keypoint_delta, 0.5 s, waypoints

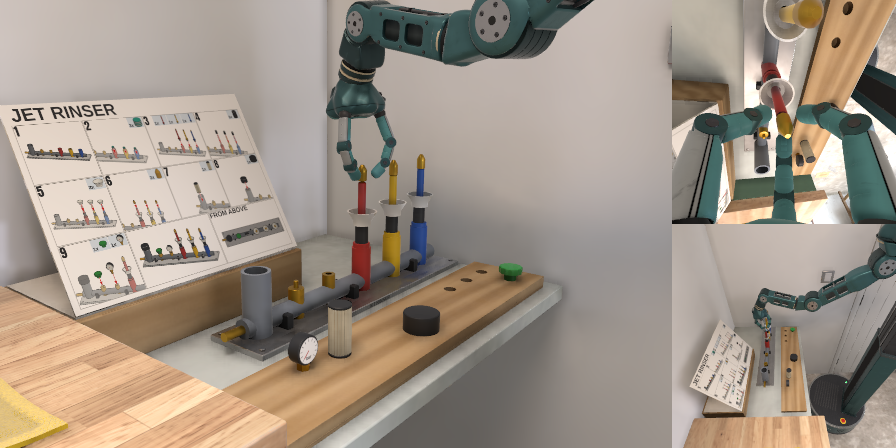R 45 181 1075, 10 98 -18, 49 -21 -85, 29, tips 0 -23 153, 20 12 152, -19 11 153. Base. Camera 382, 0 25 97, 100 0 0

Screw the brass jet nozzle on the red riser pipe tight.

R501500500506497489492502512t500506500i494496500m505497500 B500500500
